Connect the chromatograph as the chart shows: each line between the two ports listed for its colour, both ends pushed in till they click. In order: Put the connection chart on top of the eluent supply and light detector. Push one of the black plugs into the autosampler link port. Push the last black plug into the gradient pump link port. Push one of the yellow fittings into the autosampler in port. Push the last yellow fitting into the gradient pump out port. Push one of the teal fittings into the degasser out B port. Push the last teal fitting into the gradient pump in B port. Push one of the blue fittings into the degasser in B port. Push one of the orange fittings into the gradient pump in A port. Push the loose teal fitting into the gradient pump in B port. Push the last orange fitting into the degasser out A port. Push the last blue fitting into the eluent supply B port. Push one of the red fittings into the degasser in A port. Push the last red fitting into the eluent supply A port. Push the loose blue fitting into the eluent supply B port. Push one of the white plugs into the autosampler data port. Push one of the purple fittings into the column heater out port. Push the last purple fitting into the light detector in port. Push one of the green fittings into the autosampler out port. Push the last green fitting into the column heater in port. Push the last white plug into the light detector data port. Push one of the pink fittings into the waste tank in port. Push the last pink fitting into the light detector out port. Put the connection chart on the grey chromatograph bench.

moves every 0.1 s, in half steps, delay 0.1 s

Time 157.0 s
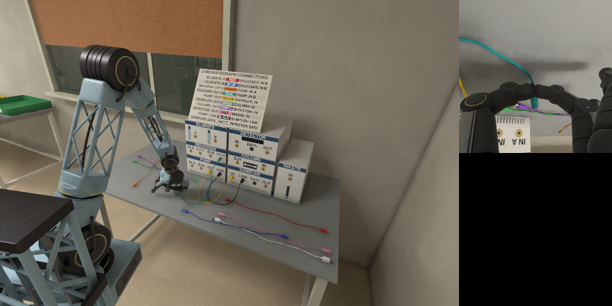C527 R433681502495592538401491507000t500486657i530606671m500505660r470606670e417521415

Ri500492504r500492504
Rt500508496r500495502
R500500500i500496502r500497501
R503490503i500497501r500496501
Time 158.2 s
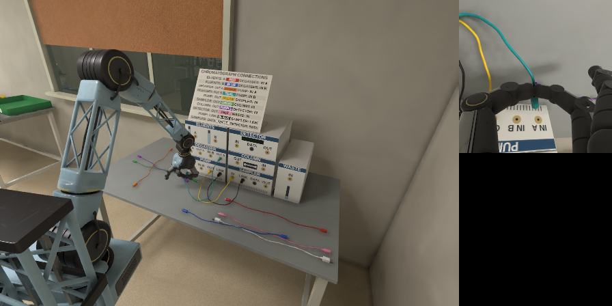C527 R449675521493597525403487522000t500486658i530594676m500506660r470595676e412531434

R544534565496506501500t500510495i500499501m500485490r500499501
R536526553t500511493i500501500m500482488r500501500
R523518541t500513492m500480486
R512510526t500511493m500482488
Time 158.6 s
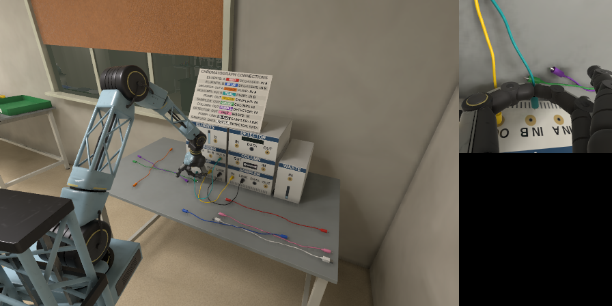C527 R458682534492597521405486526000t500487658i530594677m500506661r470594677e416540446

R505504512t500511494i500499500r500499500
Rt500508495m500486491
hold
Ri500501500r500501500
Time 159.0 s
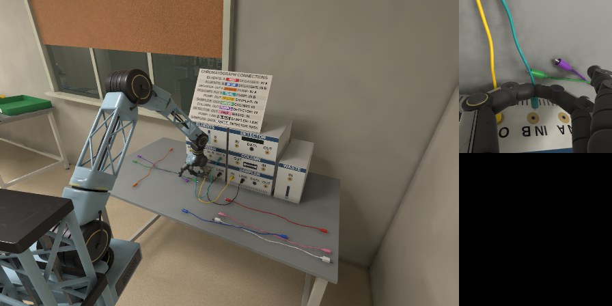C527 R458683536492597522404486526000t500487658i530593677m500506661r470593677e417541447

R501500502
R508496509
R513494518501500502500
R511496522
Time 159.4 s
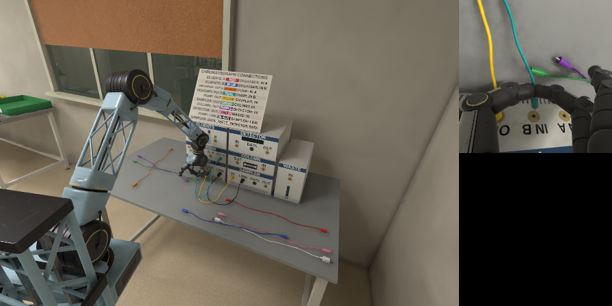C527 R460682538492597522405486526000t500487658i530594677m500506661r470594677e418542447

R507502517t500509495m500485491r500501500
R505504514t500511494i500500499m500483489
R503502513t500512492m500480486
R501498510t500513492m500479485
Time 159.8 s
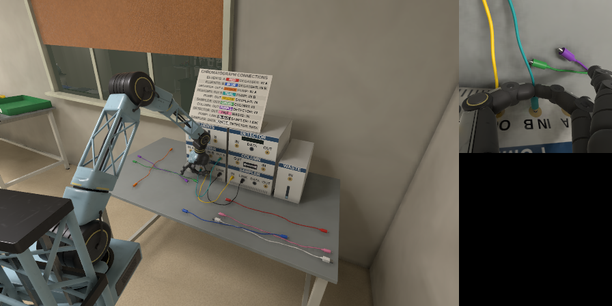C527 R461682541492597522405486527000t500487658i530594676m500506661r470595677e418543449

R498494510t500511493i500503499m500482488r500502499
R495488510t500508495i500507497m500486491r500506497
R494486511t500506496i500510495m500489493r500509495
R494486511t500504498i500511494m500493496r500511493
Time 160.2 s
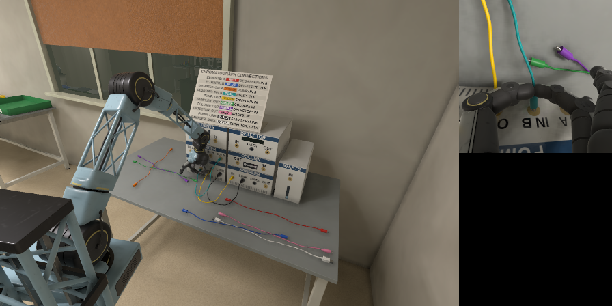C527 R460681541492597522405486526000t500487659i530600673m500506661r470600674e418543449

R495486512i500512493r500512493
Rt500505497i500510494m500492496r500510494
R499494508502500499500
Rt500506496m500491495
